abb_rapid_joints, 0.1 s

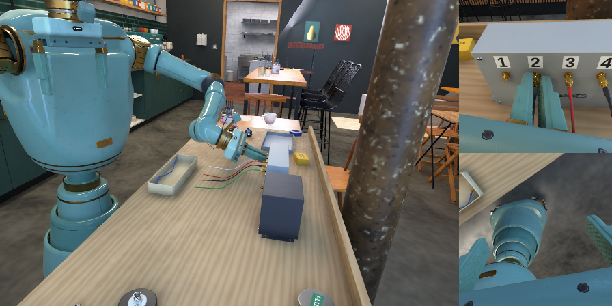R joints 125 53 -92 119 -109 124 -156, 384 -224 1161, 0 0 -100, 0 -100 0, 110. L joints 75 32 -100 95 32 -104 -55, 623 225 921, 84 39 -36, 31 -91 -27, 7. Torso joints 331. Base. Camera 947 -591 1255, -45 82 -35, 87 50 5
T_ROB_R: MoveAbsJ [125.1,53.1,-91.7,118.6,-108.6,124.1,-155.9], vmax, fine, tool0;
T_ROB_R: g_MoveTo 110.0;
T_ROB_L: MoveAbsJ [75.4,32.0,-100.0,95.1,32.5,-104.0,-55.3], vmax, fine, tool0;
T_ROB_L: g_MoveTo 7.5;
Set_torso [330.6];
Set_base [0.0,0.0,0.0];

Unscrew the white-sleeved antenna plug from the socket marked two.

T_ROB_R: MoveAbsJ [125.1,53.0,-91.8,118.4,-108.7,124.1,-156.0], vmax, fine, tool0;
T_ROB_L: MoveAbsJ [71.6,39.0,-95.4,99.9,20.5,-88.4,-38.0], vmax, fine, tool0;
T_ROB_L: g_MoveTo 4.9;
Set_base [0.1,-0.1,0.0];
